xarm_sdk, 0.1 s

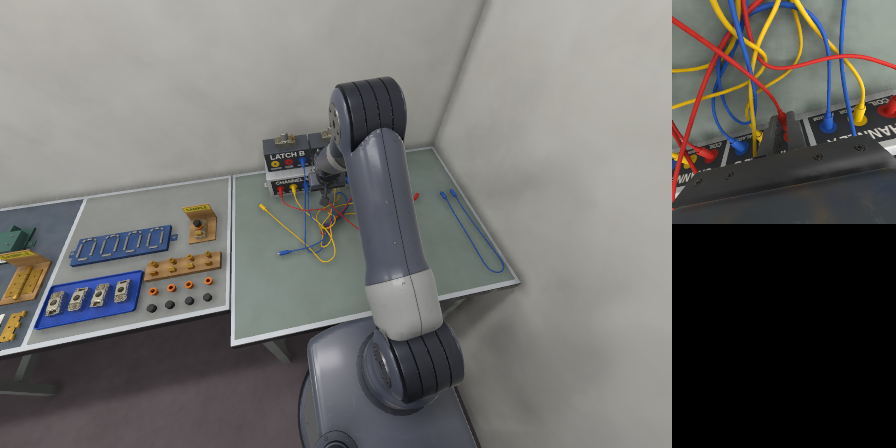R 638 45 56, 39 0 -92, 0 100 0, 11. Base. Camera 13 139 753, 56 -12 -82, -20 -98 0
arm.set_servo_cartesian([638.4, 44.9, 56.2, 179.7, 22.7, 179.8])
arm.set_gripper_position(88)
base.move(0.0, 0.0, 0.0)

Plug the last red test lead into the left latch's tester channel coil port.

arm.set_servo_cartesian([640.6, 44.8, 52.2, 179.8, 22.8, 179.8])
arm.set_gripper_position(3)
